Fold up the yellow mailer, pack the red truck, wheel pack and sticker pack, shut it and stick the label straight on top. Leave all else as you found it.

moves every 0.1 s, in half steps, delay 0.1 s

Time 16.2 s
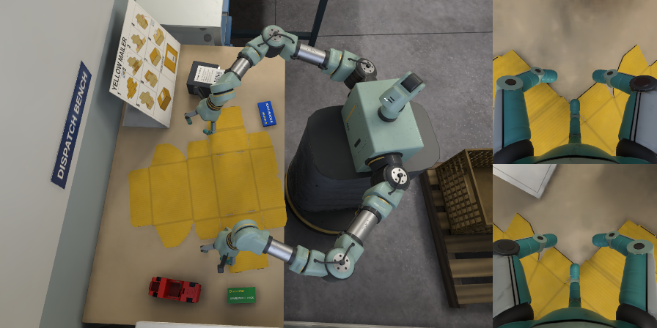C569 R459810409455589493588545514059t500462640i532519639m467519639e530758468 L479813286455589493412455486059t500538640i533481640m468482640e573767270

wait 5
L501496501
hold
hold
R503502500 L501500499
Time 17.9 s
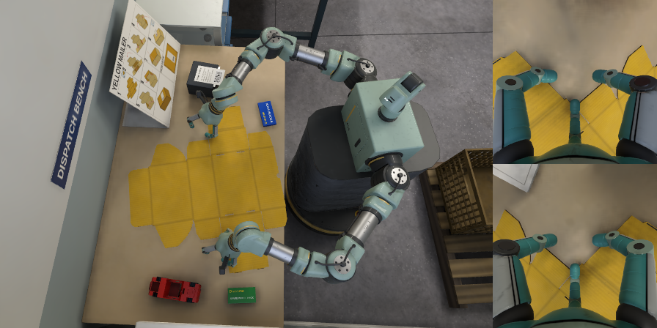C569 R461816408455589493588546514059t500462640i532519639m467519639e530762469 L481815285455589493412454486059t500538640i533481640m468482640e574769269

R578504513 L580500514
R570504513m500501501 L568500511
R544504508 L544500508
hold
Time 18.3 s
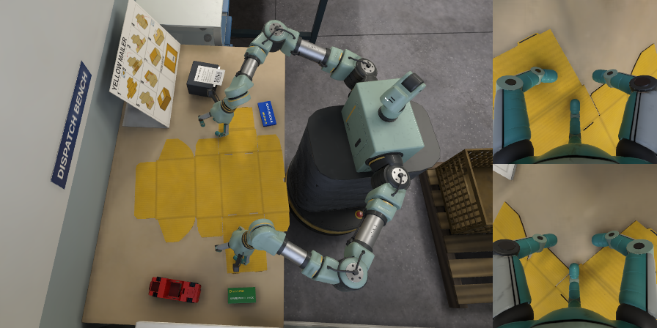C569 R472816410454589493588546514058t500462640i532518639m467517639e532761476 L492815287454589493412454486059t500538640i533481639m467482640e582769263

R506502503i501502501m500503501
Rm499504501 Lm500499500
hold
R503498503t500502498i497500496m503501496 L501494501i501498500
R503478503t500505493i496499494m504500494 L501474501m499498500
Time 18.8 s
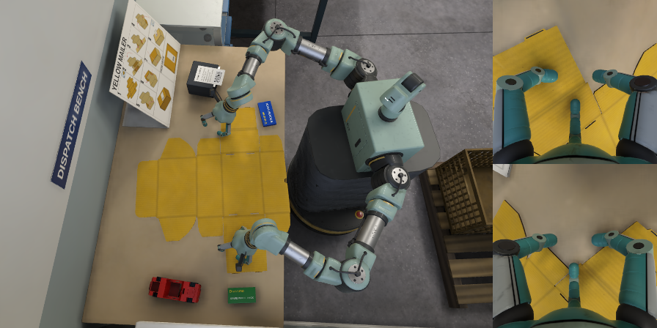C569 R473816410455589493588546514058t500462640i532518639m468517639e532761477 L493815287455589493412454486059t500538640i533482639m468482639e583769262

R503456503500502497500t500505494m504499494 L503454508500502500500
R509448505498510493500i498499497 L514446543500510506500
R519460509497522483500 L527454585500520511500i500501500m500501500
R526476513495532476500t500502502i495497498m505497498 L539468617502530515500m500501500
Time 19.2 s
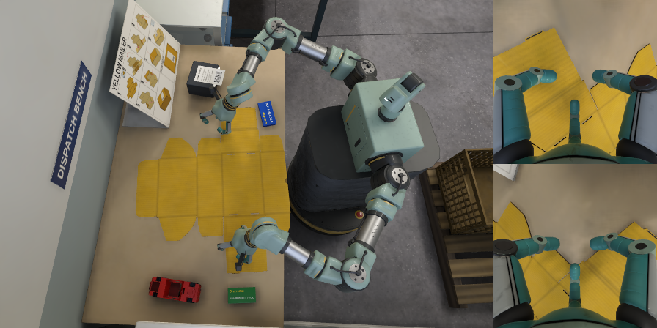C569 R474812410456590493589544513049t500467634i528516633m472516633e533758477 L493810289455589494412454487061t500538640i533480639m467480639e584767262

R529484516496536472500t500498503i500500499m501500500 L542474631503534517500
R529486516496536472500t500501499i500500499 L545478634503536517500
R529486516496536472500t500500498i502501500m498501500 L546482635503538517500
R529486516496536472500t500501497 L548484634502540518500
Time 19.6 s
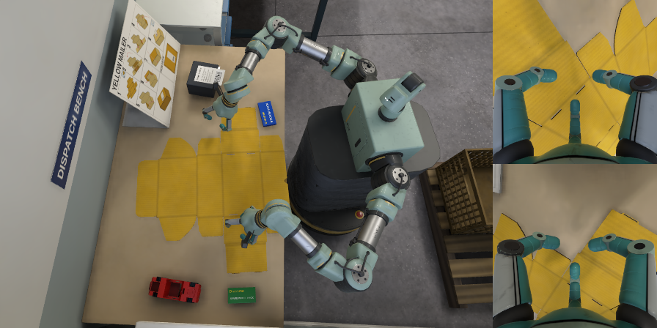C569 R478809413468595498595532495047t500467635i527516632m474515632e533755474 L499806308447584503416446501060t500538640i533481639m467481639e584767262

R528486517495536470500 L548486634504540520500e479500514
R528486517495536470500 L548484634504540520500
R528486517495536470500 L549482633504538520500
R530486517496536472500 L549480633505538518500
